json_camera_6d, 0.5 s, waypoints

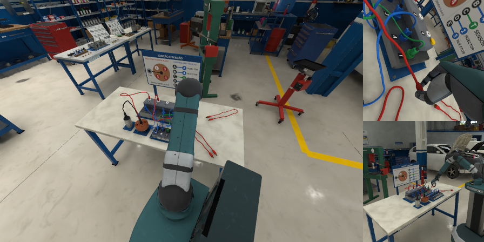R 86 -14 1036, 22 72 65, -13 -64 76, 3, tips 15 33 124, 16 58 125, 6 45 62. Base. Head -61 46. Camera 1626, 0 -69 -72
{"arm": {"position": [0.086, -0.014, 1.036], "rotation": [-0.966, 0.254, 0.045, -0.134, -0.640, 0.756], "gripper": 0.003, "thumb": [0.015, 0.033, 0.124], "index": [0.016, 0.058, 0.125], "middle": [0.006, 0.045, 0.062]}, "base": [0.000, 0.000, 0.000], "head": [-1.057, 0.805]}

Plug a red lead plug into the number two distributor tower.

{"arm": {"position": [0.086, -0.017, 1.033], "rotation": [-0.966, 0.254, 0.043, -0.134, -0.639, 0.758], "gripper": 0.000, "thumb": [0.017, 0.049, 0.118], "index": [0.019, 0.043, 0.119], "middle": [0.006, 0.045, 0.062]}, "base": [0.000, 0.000, 0.000], "head": [-1.057, 0.805]}
